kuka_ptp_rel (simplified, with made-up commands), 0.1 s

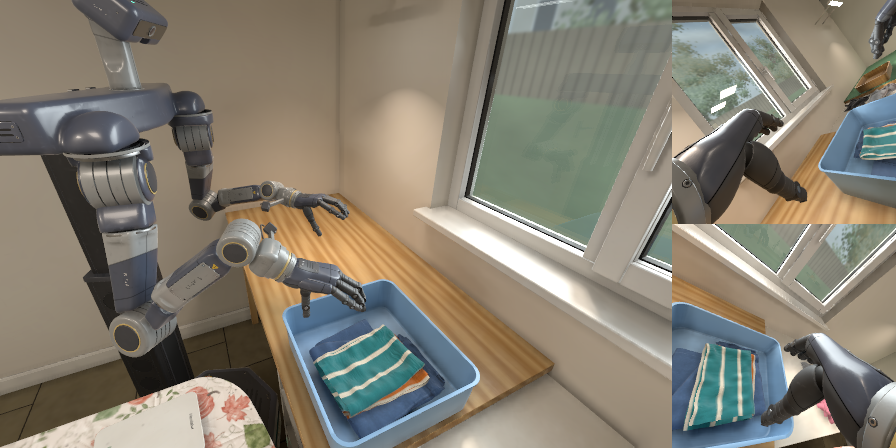R joints 77 16 -62 122 21 -75 -3, 472 -293 1089, 27 -1 -96, 96 -3 27, 96, tips 15 -12 123, 21 104 125, 4 106 126, -12 107 122, -28 101 104. L joints 105 19 -120 114 -140 25 157, 490 77 1086, 60 -35 -72, -62 36 -69, 96, tips 15 12 123, 21 -106 124, 4 -106 125, -13 -107 121, -28 -104 102. Torso joints 728. Base. Camera 439 -789 1542, 7 88 -46, 100 -8 0

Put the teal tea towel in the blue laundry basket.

END
